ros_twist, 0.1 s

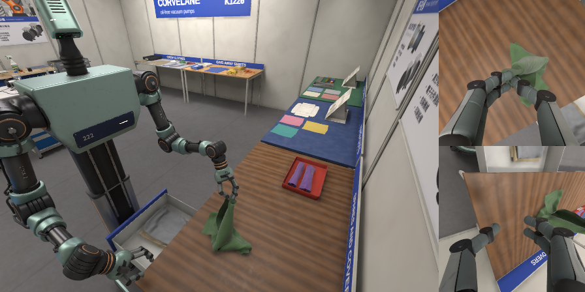R 406 -164 947, 20 54 -82, -10 84 53, 40, tips 0 -29 146, 12 28 147, -12 28 147. L 530 241 1025, 42 -14 -90, -51 -85 -11, 0, tips 0 7 147, 12 -6 146, -12 -8 148. Base. Camera 852 -301 1716, -48 69 -55, 82 57 -2

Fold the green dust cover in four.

right_twist: {linear: {x: 0.000, y: 0.000, z: 0.000}, angular: {x: 0.00, y: 0.00, z: 0.00}}
right_gripper: {position: 0.040}
right_thumb: {thumb_x: 0.000, thumb_y: 0.000, thumb_z: 0.000}
right_index: {index_x: 0.000, index_y: 0.000, index_z: 0.000}
right_middle: {middle_x: 0.000, middle_y: 0.000, middle_z: 0.000}
left_twist: {linear: {x: 0.034, y: 0.052, z: -0.051}, angular: {x: 0.02, y: 0.09, z: 0.04}}
left_gripper: {position: 0.000}
left_thumb: {thumb_x: 0.000, thumb_y: 0.000, thumb_z: 0.000}
left_index: {index_x: 0.000, index_y: 0.000, index_z: 0.000}
left_middle: {middle_x: 0.000, middle_y: 0.000, middle_z: 0.000}
cmd_vel: {linear: {x: 0.000, y: 0.000}, angular: {z: 0.00}}
